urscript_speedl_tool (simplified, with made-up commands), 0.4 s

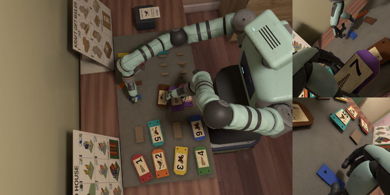R -116 1217 468, 0 100 -1, 14 -1 -99, 20, tips 14 17 91, 14 62 92, 5 37 62. L 91 1152 431, -2 100 -1, 98 2 17, 56, tips 13 -5 104, 18 -73 105, 3 -74 105. Base. Camera 1248, -4 93 35, 100 5 0

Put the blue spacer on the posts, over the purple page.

right: speedl(in_tool([0.000, -0.001, 0.000, 0.00, 0.00, 0.00]), a=5)
right: rq_move(190)
right: set_thumb([0.000, 0.000, 0.000])
right: set_index([0.000, 0.000, 0.000])
right: set_middle([0.000, 0.000, 0.000])
left: speedl(in_tool([0.076, 0.136, -0.002, 0.00, 0.00, 0.15]), a=5)
left: rq_move(124)
left: set_thumb([0.000, 0.000, 0.000])
left: set_index([0.000, 0.000, 0.000])
left: set_middle([0.000, 0.000, 0.000])
set_base([0.000, 0.000, 0.000])
